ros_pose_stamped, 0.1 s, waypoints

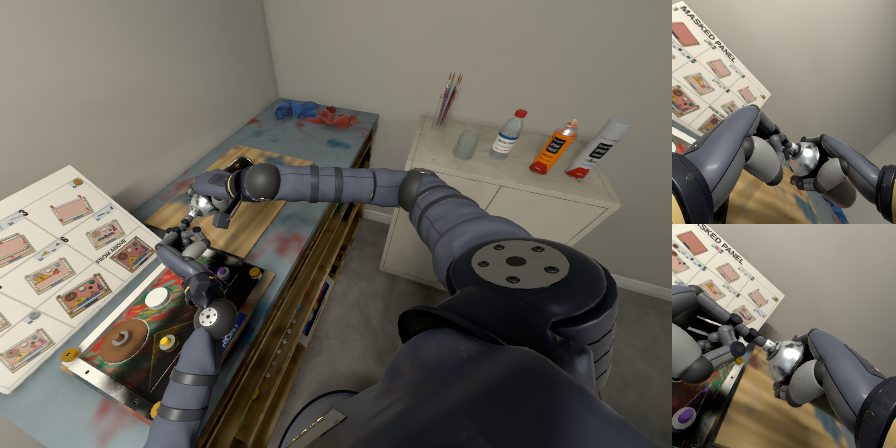R 632 -85 1073, 41 20 -89, 78 43 46, 32, tips 12 24 122, 19 75 124, 4 65 124, -12 70 121, -28 102 103. L 589 -36 1097, 76 -65 9, -61 -75 -25, 0, tips 21 -44 81, 17 -51 125, 6 -43 75, -10 -40 66, -22 -39 60. Base. Head -40 49. Camera 111 -51 1498, 50 -42 -75, -64 -77 0
right_pose: {position: {x: 0.6324, y: -0.0849, z: 1.0729}, orientation: {x: 0.496, y: 0.836, z: 0.197, w: 0.131}}
right_gripper: {position: 0.0318}
right_thumb: {thumb_x: 0.0117, thumb_y: 0.0236, thumb_z: 0.1220}
right_index: {index_x: 0.0192, index_y: 0.0753, index_z: 0.1242}
right_middle: {middle_x: 0.0036, middle_y: 0.0654, middle_z: 0.1241}
right_ring: {ring_x: -0.0122, ring_y: 0.0702, ring_z: 0.1211}
right_little: {little_x: -0.0280, little_y: 0.1025, little_z: 0.1032}
left_pose: {position: {x: 0.5886, y: -0.0357, z: 1.0967}, orientation: {x: 0.598, y: -0.310, z: 0.720, w: 0.167}}
left_gripper: {position: 0.0000}
left_thumb: {thumb_x: 0.0210, thumb_y: -0.0440, thumb_z: 0.0805}
left_index: {index_x: 0.0167, index_y: -0.0506, index_z: 0.1253}
left_middle: {middle_x: 0.0061, middle_y: -0.0435, middle_z: 0.0745}
left_ring: {ring_x: -0.0099, ring_y: -0.0402, ring_z: 0.0660}
left_little: {little_x: -0.0225, little_y: -0.0390, little_z: 0.0596}
base: {forward: 0.0000, left: 0.0000, turn_left: 0.000}
head: {pan: -0.700, tilt: 0.855}

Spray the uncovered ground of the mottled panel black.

right_pose: {position: {x: 0.6325, y: -0.0888, z: 1.0748}, orientation: {x: 0.486, y: 0.840, z: 0.201, w: 0.134}}
right_gripper: {position: 0.0166}
right_thumb: {thumb_x: 0.0172, thumb_y: 0.0491, thumb_z: 0.1152}
right_index: {index_x: 0.0210, index_y: 0.0600, index_z: 0.1218}
right_middle: {middle_x: 0.0042, middle_y: 0.0613, middle_z: 0.1221}
right_ring: {ring_x: -0.0120, ring_y: 0.0672, ring_z: 0.1204}
right_little: {little_x: -0.0279, little_y: 0.1025, little_z: 0.1031}
left_pose: {position: {x: 0.5975, y: -0.0514, z: 1.0967}, orientation: {x: 0.598, y: -0.313, z: 0.718, w: 0.170}}
left_thumb: {thumb_x: 0.0216, thumb_y: -0.0441, thumb_z: 0.0807}
left_index: {index_x: 0.0158, index_y: -0.0562, index_z: 0.1261}
left_middle: {middle_x: 0.0061, middle_y: -0.0437, middle_z: 0.0745}
left_ring: {ring_x: -0.0099, ring_y: -0.0402, ring_z: 0.0659}
left_little: {little_x: -0.0223, little_y: -0.0381, little_z: 0.0608}
base: {forward: 0.0000, left: 0.0000, turn_left: -0.001}
head: {pan: -0.702, tilt: 0.855}
